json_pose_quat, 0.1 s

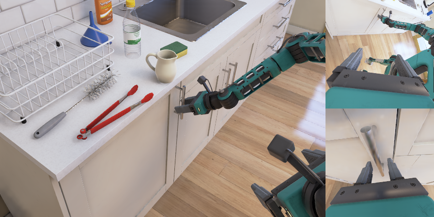R 389 -579 741, 68 -51 -53, -60 -80 0, 44. L 358 58 1123, -10 -75 -66, -87 -26 43, 94. Camera 615 339 1539, -12 -75 -65, -99 14 2
{"right": {"position": [0.389, -0.579, 0.741], "rotation": [0.153, 0.830, -0.274, 0.461], "gripper": 0.044}, "left": {"position": [0.358, 0.058, 1.123], "rotation": [0.378, 0.775, -0.478, 0.168], "gripper": 0.094}}

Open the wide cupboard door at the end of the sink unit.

{"right": {"position": [0.392, -0.581, 0.738], "gripper": 0.030}}
